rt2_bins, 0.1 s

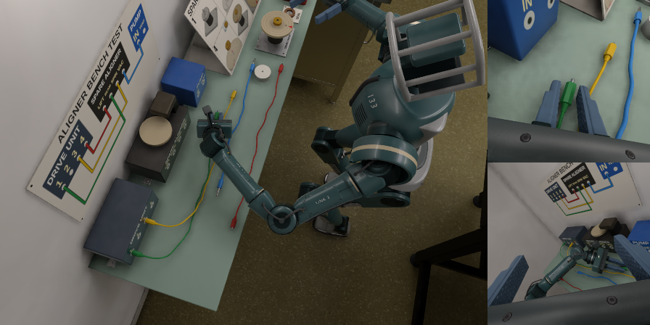R 372 -64 398, 62 77 -13, 68 -62 -39, 110. L 580 128 20, 24 -76 -60, -95 -30 0, 22. Base. Camera 312 725 1229, 10 -36 -93, -95 -30 2

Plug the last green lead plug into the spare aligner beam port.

0 128 128 128 128 128 128 0 128 128 127 128 128 128 205 128 128 128
